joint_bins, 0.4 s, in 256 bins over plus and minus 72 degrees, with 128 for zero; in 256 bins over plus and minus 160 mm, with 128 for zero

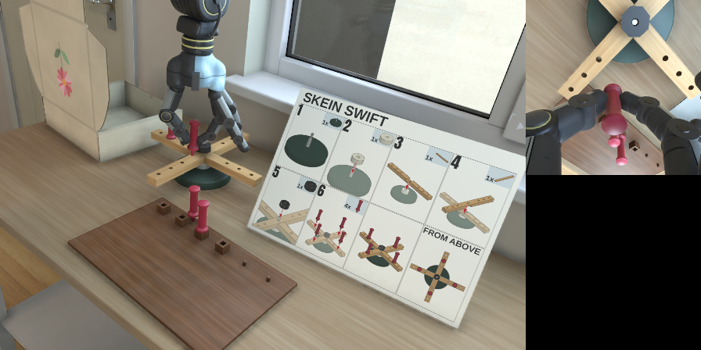R joints -19 37 -4 106 3 38 41, 677 170 140, -1 -2 -100, 89 -46 0, 9, tips 0 -17 174, 30 95 176, 0 15 177, -30 104 173. Torso joints 506. Camera 295 -597 560, 52 69 -50, 83 -54 11

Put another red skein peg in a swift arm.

120 140 121 102 134 143 153 0 128 128 128 128 128 128 128 128 128 128 128 128 128
